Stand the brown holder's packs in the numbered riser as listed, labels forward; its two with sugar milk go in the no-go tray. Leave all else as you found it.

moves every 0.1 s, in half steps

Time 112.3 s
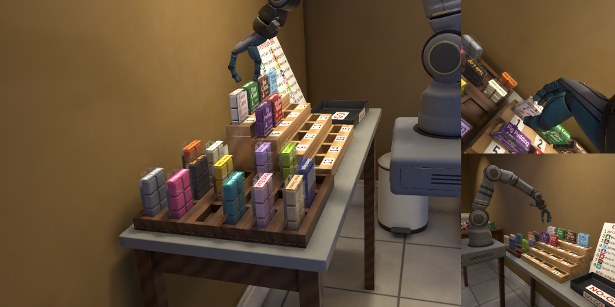C519 R505556551499600498407500536033t513516605i518562605m504563606e595481510

R435510394
R437518394
R437524394500500500500
R439528395
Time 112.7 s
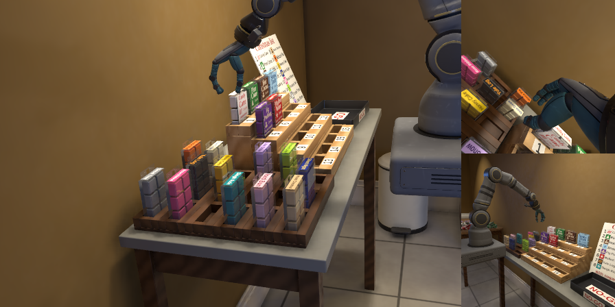C519 R493558532499600498407500536033t513516605i518562605m504563606e590483507

R441532393
R443534394502502501500
R443536396
R443538396
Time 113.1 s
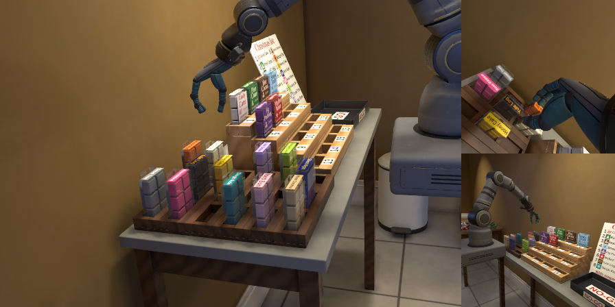C519 R483564512500600499407500536033t513516605i518562605m504563606e580486501

R444540398
R445542396500500500500
R445542396
R447542397
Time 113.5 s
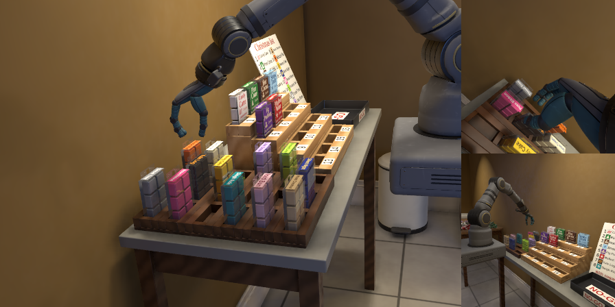C519 R473572493500600500407500537033t513516605i518562605m504563606e570493493

R446542399e445560458
R448540401
R451536410502500501500
R461528428
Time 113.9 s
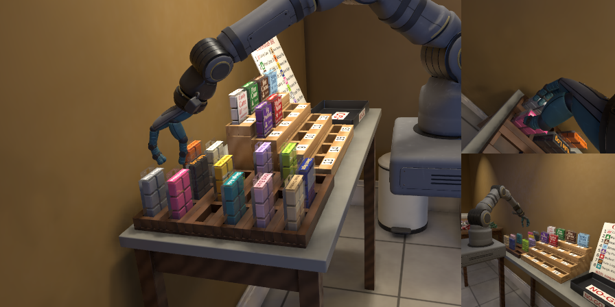C519 R463580474500600500407500537033t513516605i518562605m504563606e560505486

R473520447
R485512471
hold
hold
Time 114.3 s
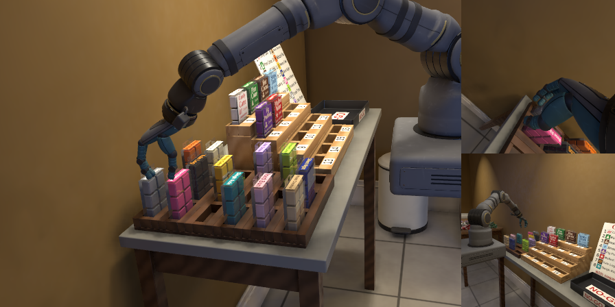C519 R460583467500600501407500537033t513516605i518562605m504563606e557512482

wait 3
R501498504
hold
hold
R501498502
hold
R501498502
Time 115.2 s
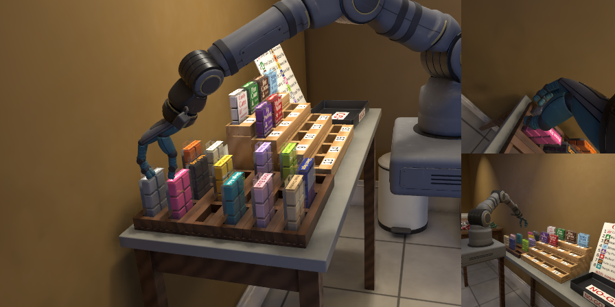C519 R460582467500600501407500537033t513516605i518562605m504563606e557511482

hold
B500496500
B501486500
B502473500
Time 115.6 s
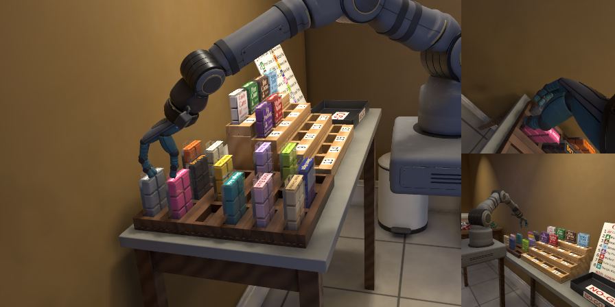C519 R461583471500600501407500537033t513516605i518562605m504563606e557511484

B504459500
B504448500
B505442500
B505440500
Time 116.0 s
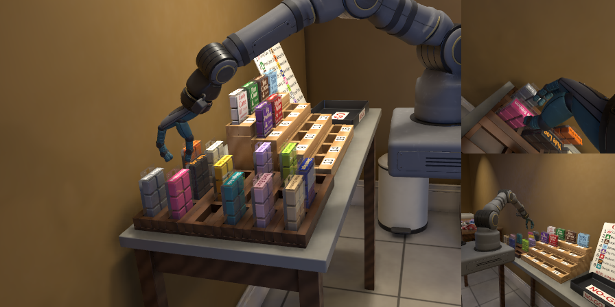C519 R467582493500600501407500537033t513516605i518562605m504563606e563511504

B505442500
B504447500
B503456500
B503468500
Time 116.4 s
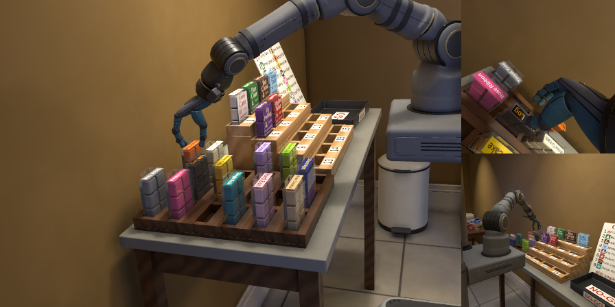C519 R472582514500600500407500537033t513516605i518562605m504563606e569511526

B502483500
hold
R499500496500500500500
hold
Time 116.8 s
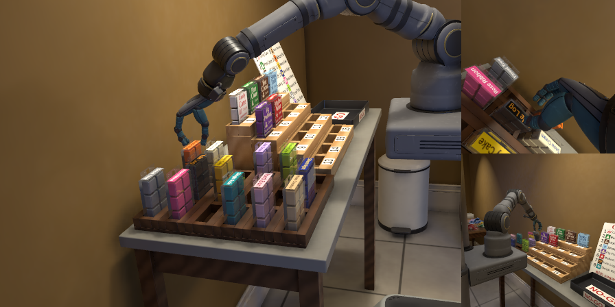C519 R472582516500600501407500537033t513516605i518562605m504563606e570511531

hold
R501498504
hold
hold
R502518501
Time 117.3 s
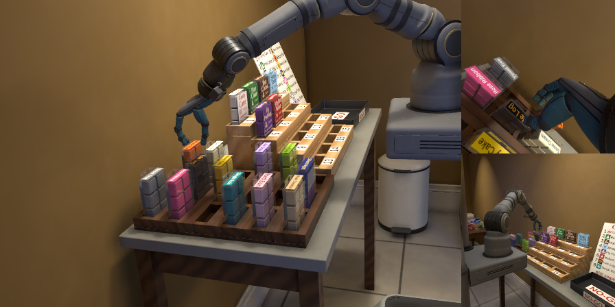C519 R472582516500600500407500537033t513516605i518562605m504563606e570511530

R502538499
R502556499
R502560501
R502556501
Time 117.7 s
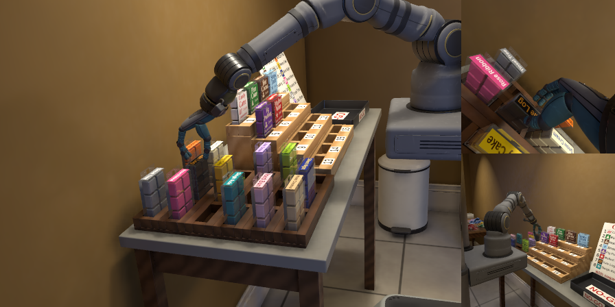C519 R473592516500600501407500537033t513516605i518562605m504563606e568515529

R502544501
R499526502
R499510502
hold
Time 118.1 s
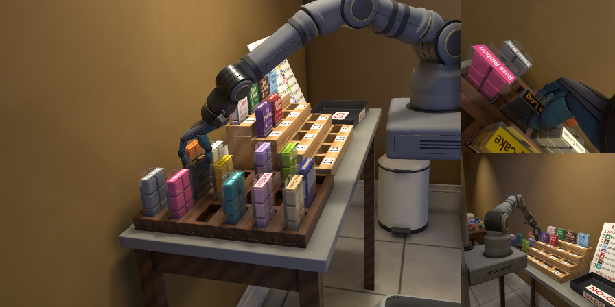C519 R473597515500600500407500537033t513516605i518562605m504563606e567518528

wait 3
Rt500507500i499494500m500494500
Rt500512500i499488500m500488500
R501500502t500505499i499498499m500498499
Rt500509498i500495499m500497499
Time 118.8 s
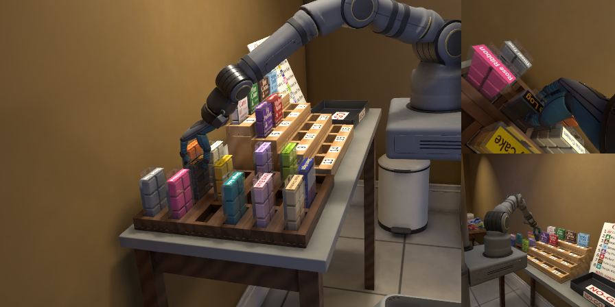C519 R473597515500600500407500537023t513521605i517557606m504557606e567518528

Rt501514496i500493497m500498498
Rm500496498
R501486502i500491498m500495499
R501464502
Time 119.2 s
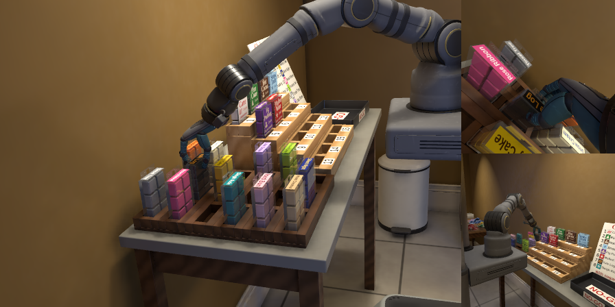C519 R473596516500600500407500537020t513523604i518556605m503557605e567517528

R499436502498506499500
R499410502498518499500t501513496
R501394502498528499500
R501384502498534499500
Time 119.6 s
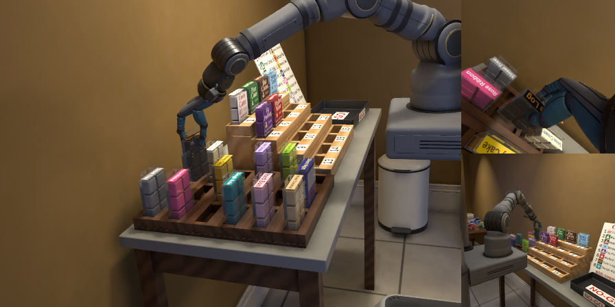C519 R473580516500600499412501547020t513524604i518556605m503557606e569513529

R509386506498540499500
R517390513498546499500
R532402521496550499500
R545412533496554499500
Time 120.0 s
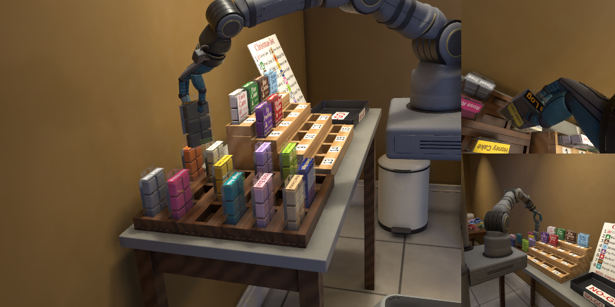C519 R476561518500600497429502570020t513524604i518556605m503557606e571510527

R558426540496558499500
R567436545499560498500
R572448548499560498500
R577454554498558499500
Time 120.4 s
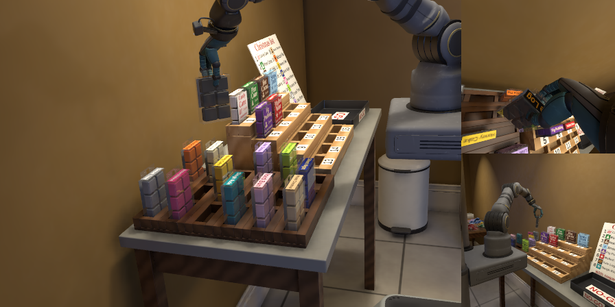C519 R488550526499600495459504591020t513524604i518556605m503557606e576504527

R580462557496558499500
R582464559496558499500
R579468560498558499500
R578470564498558501500
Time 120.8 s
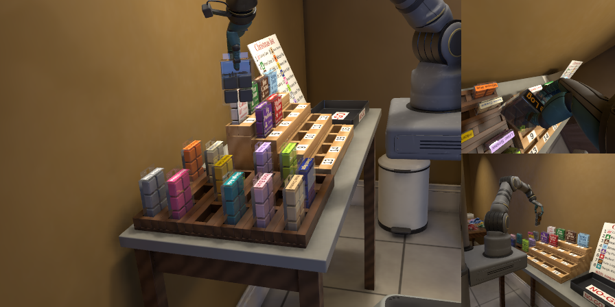C519 R502544536497600494494506600020t513524604i518556605m503557606e584495530

R575472570498558501500
R571474575498558499500
R568474580498558499500
R563476583498556499500
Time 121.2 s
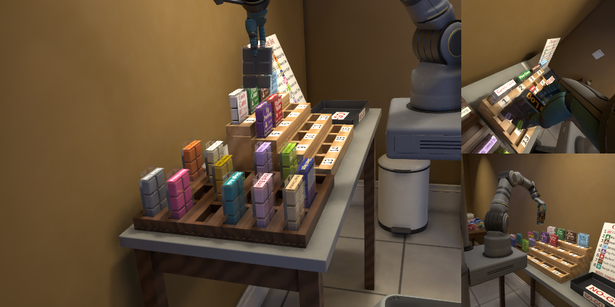C519 R515539549493600494530508595020t513524604i518556605m503557606e590489535

R559476588498554501500
R554478591499554502500
R549480596499552502500
R544482601499550502500
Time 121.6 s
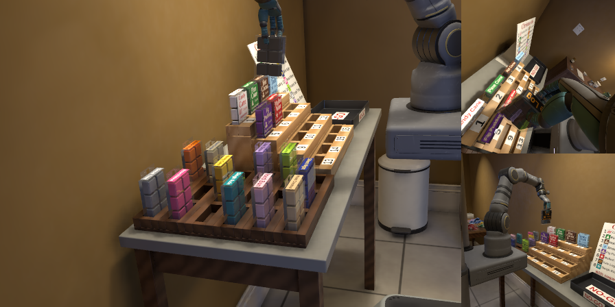C519 R524535565490599496559509580020t513524604i518556605m503557606e593486540

R539484603499550502500
R534488604499550502500
R531496601499552502500
R530504599499554502500
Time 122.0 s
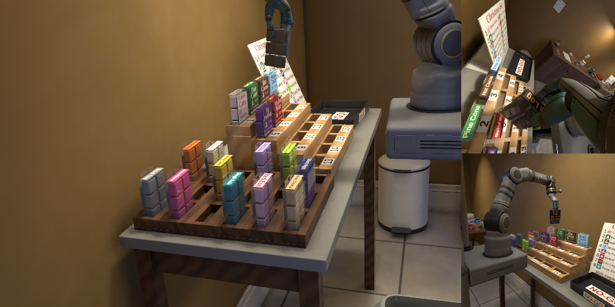C519 R530533584488599499581511557020t513524604i518556605m503557606e592487545

R527518592501558502500
R524534581501562502500
R520552565501566502500
R514568547501566502500
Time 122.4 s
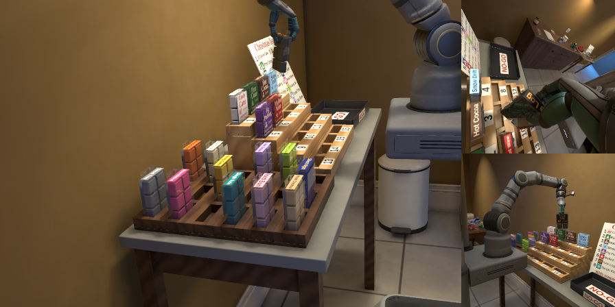C519 R534540598487599504597512521020t513524604i518556605m503557606e585491550

R509582529501564502500
R503590513501562502500t502512497i499491497m500496498
R501594504502558501500
R500592500502554501500
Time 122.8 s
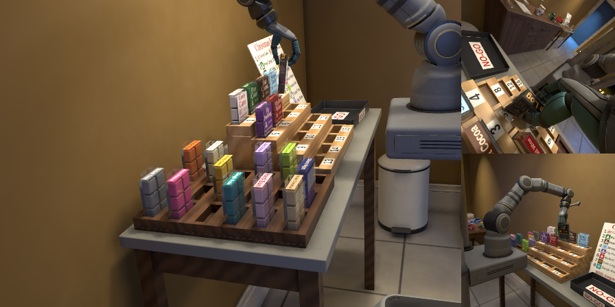C519 R535557600489599510598513483020t513523604i517556605m503556605e579497554

R500580500500544500500
R501564498500532500500
R500542500500520500500
R500522500
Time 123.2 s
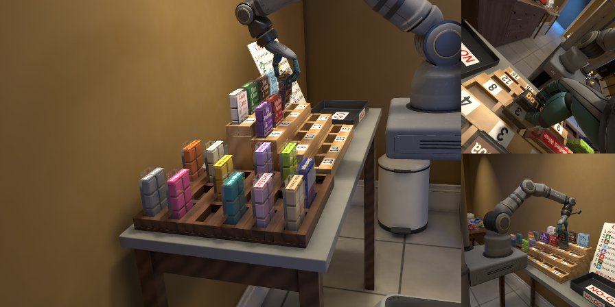C519 R535568600491599512593513464020t514523604i517556605m503556605e575502556

hold
hold
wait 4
R501498498
hold
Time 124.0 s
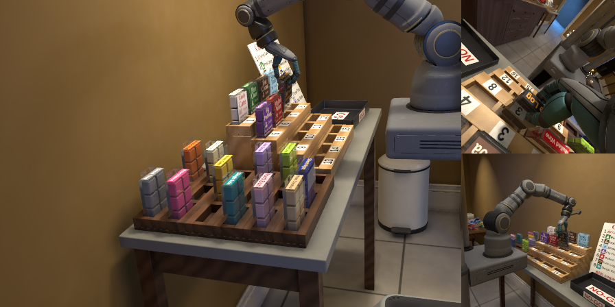C519 R535568600491599512592513464020t514523604i517556605m503556605e575502556

hold
Rt500513496
hold
hold
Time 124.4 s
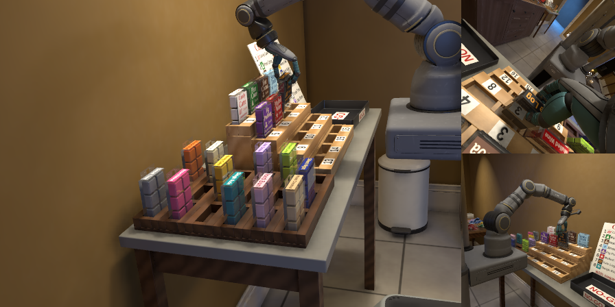C519 R535568600491599512592513464020t513523604i517556605m503556605e575502556

R500506506500498500500
R500512508502496501500
R500514506
R501512502
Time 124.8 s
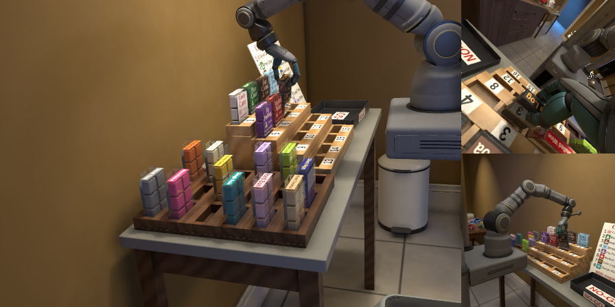C519 R535570601491599513593513466020t513523604i517556605m503557605e574502556

R504508499
R507506496
R503504495
R499506496
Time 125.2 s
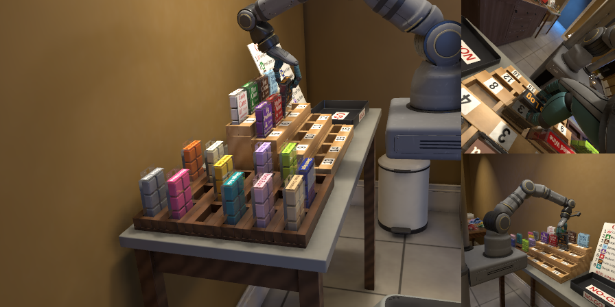C519 R536572600491599513593513466020t513523604i517556605m503557605e575502555

R493514504493500496500
R490520514486500492500
R489524520482500489500
R489526518484500490500
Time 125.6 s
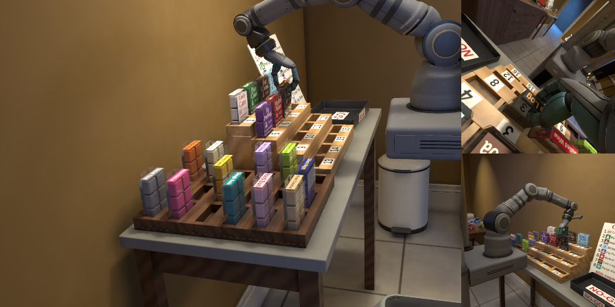C519 R534575602495600506593507465020t513523604i517556605m503557605e571507559

R493522512488500493500
R495518509491500495500
hold
R499504504
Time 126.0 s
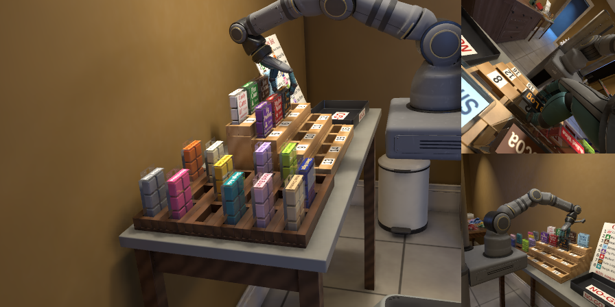C519 R533579603499600500594501465020t513523604i517556605m503557605e568514564

hold
hold
hold
Rt501507499i500496499m500498500
R502496501t500501500i500499500m500499500
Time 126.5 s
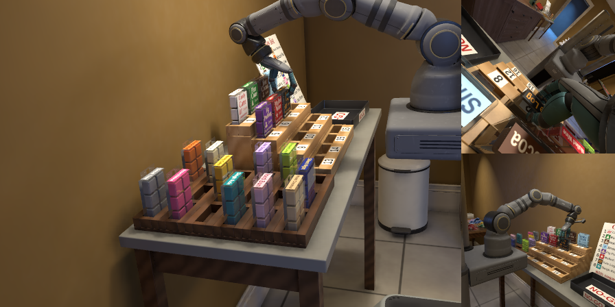C519 R533579603499600500594501465020t513523604i517556605m503557605e568514564

Rt500499500i500501500m500501500
Rt500499500i500502500m500502500
R500496500t500498500i500502500m500503500
R500492500t500498500i500503500m500503500
